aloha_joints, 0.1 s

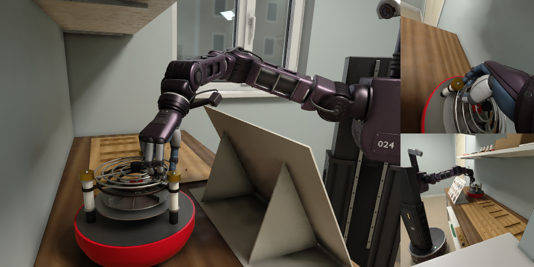R joints -24 111 13 79 112 -45 4, 498 -499 177, 1 5 -100, 99 -17 0, 24, tips 13 21 105, 20 58 106, 5 58 105, -8 34 55, -18 33 50. Torso joints 633. Base. Camera 920 -287 375, -92 -31 -25, -33 94 2
[-0.414, 1.940, 0.223, 1.375, 1.952, -0.787, 0.076, 0.30, 0.013, 0.021, 0.105, 0.020, 0.058, 0.106, 0.005, 0.058, 0.105, -0.008, 0.034, 0.055, -0.018, 0.033, 0.050, 0.633, 0.000, 0.000, 0.000]

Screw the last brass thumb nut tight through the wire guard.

[-0.446, 1.993, 0.224, 1.425, 1.938, -0.742, 0.166, 0.29, 0.013, 0.021, 0.105, 0.020, 0.057, 0.105, 0.005, 0.057, 0.105, -0.008, 0.034, 0.054, -0.018, 0.033, 0.050, 0.633, 0.000, 0.000, 0.000]
